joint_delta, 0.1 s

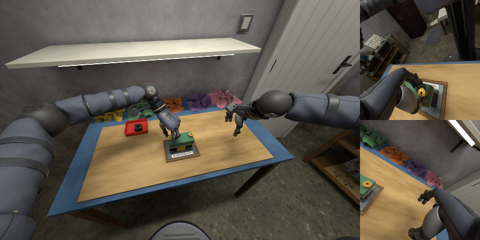R joints 121 64 -119 128 65 -64 70, 492 -244 185, 0 1 -100, 100 0 0, 70, tips 15 4 124, 24 89 125, 6 89 125, -10 40 66, -21 39 60. L joints 89 26 -95 82 126 -75 -78, 492 33 121, 0 0 -100, 60 80 0, 17, tips 15 -30 124, 24 -62 125, 6 -62 125, -10 -42 56, -22 -42 51. Torso joints 650. Base. Head -2 43. Camera 133 -3 567, 73 -2 -69, -3 -100 0

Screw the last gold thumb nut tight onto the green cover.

R501500500500502500499501t500500500i500500500m500500500r500500500l499500500 L499401500377507308244485t501481493i498511497m500509495r500501501l500500500 B500500500
